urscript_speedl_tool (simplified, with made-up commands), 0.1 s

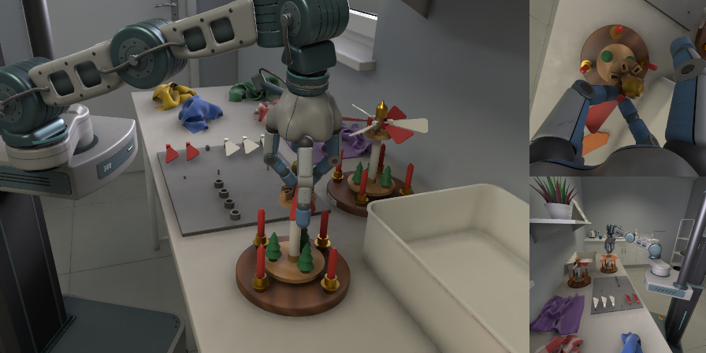R 65 338 662, 1 99 17, 100 -1 -1, 7, tips 0 -12 157, 97 0 156, 0 14 157, -97 0 156. Base. Camera 563, 1 45 89, 100 -3 0

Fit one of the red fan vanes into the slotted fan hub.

speedl(in_tool([-0.020, 0.005, 0.010, 0.01, -0.08, -0.01]), a=5)
rq_move(255)
set_thumb([0.000, 0.000, 0.000])
set_index([0.000, 0.000, 0.000])
set_middle([0.000, 0.000, 0.000])
set_ring([0.000, 0.000, 0.000])
set_base([0.000, 0.000, 0.00])
